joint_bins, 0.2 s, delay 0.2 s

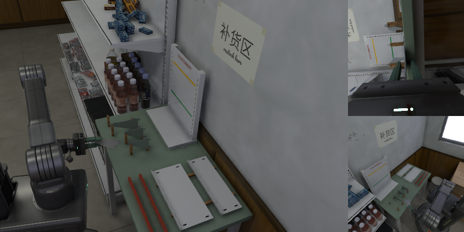R joints -101 82 113 -83 88 105, 225 350 820, 100 6 1, 1 0 -100, 26. Torso joints 482. Base. Camera 305 -817 1884, 19 76 -62, 98 -20 6

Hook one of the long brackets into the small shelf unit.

128 128 128 128 128 128 0 128 128 128 128
